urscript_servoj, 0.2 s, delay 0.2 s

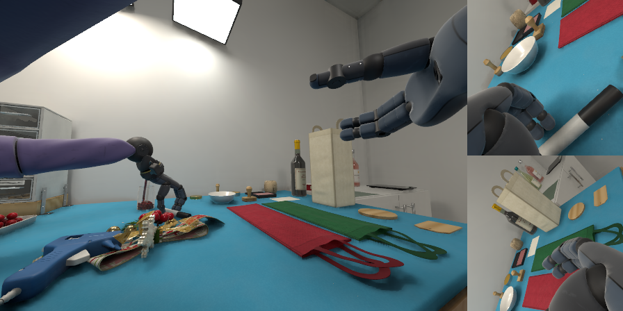R joints 105 34 -75 143 -151 86 6, 503 -18 224, 47 88 -7, 79 -45 -40, 83, tips 17 -11 104, 26 92 107, 7 92 107. L joints 85 62 -61 87 71 -64 12, 660 407 20, -1 3 -100, -98 19 1, 31, tips 16 -17 105, 26 -63 106, 7 -63 106. Torso joints 159. Camera 271 34 145, 92 37 8, 38 -93 0
servoj([1.8364, 0.5854, -1.3129, 2.4903, -2.6349, 1.5058, 0.1081]) # right
rq_move(0) # right
set_thumb([0.017, -0.011, 0.104]) # right
set_index([0.026, 0.092, 0.107]) # right
set_middle([0.007, 0.092, 0.107]) # right
servoj([1.4864, 1.0800, -1.0732, 1.5230, 1.2402, -1.1134, 0.2051]) # left
rq_move(160) # left
set_thumb([0.016, -0.017, 0.105]) # left
set_index([0.026, -0.063, 0.106]) # left
set_middle([0.007, -0.063, 0.106]) # left
set_torso([0.159])

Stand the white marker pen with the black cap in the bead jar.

servoj([1.4736, 1.0857, -1.0644, 1.4858, 1.2717, -1.0955, 0.1608]) # left
